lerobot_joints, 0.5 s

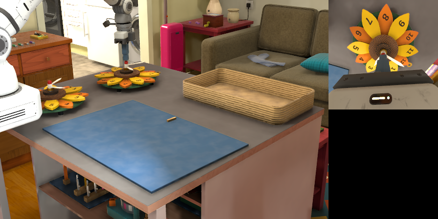R joints -8 52 74 -1 53 -105, 713 92 120, 0 -1 -100, 92 40 0, 0. Torso joints 546. Base. Camera -577 -1378 625, 67 65 -36, 69 -73 -2
{"j1.pos": -8.2, "j2.pos": 51.9, "j3.pos": 74.5, "j4.pos": -0.5, "j5.pos": 53.4, "j6.pos": -104.9, "grip.pos": 0, "t1.pos": 546.0, "forward.pos": 0.0, "left.pos": 0.0, "turn_left.pos": 0.0}

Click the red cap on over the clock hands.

{"j1.pos": -8.2, "j2.pos": 53.7, "j3.pos": 74.3, "j4.pos": -0.5, "j5.pos": 52.0, "j6.pos": -104.8, "grip.pos": 0, "t1.pos": 545.7, "forward.pos": 0.0, "left.pos": 0.0, "turn_left.pos": 0.0}
